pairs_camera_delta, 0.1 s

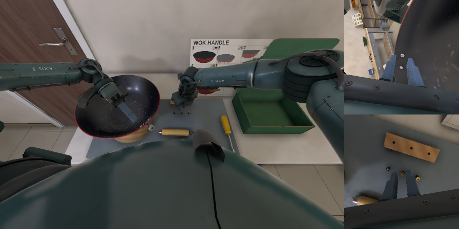R 48 -40 638, -9 45 89, 87 -40 29, 18. L -135 13 437, 65 75 12, -29 10 95, 24. Base. Head 12 55. Camera 1365, 0 -57 -82

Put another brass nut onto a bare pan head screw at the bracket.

R: position x=+0 y=+10 z=+13 rotation rx=+0.4 ry=+0.0 rz=+0.0 grip=-3 | L: position x=+0 y=+0 z=+0 | base forward=+0 left=+0 turn_left=+0.0
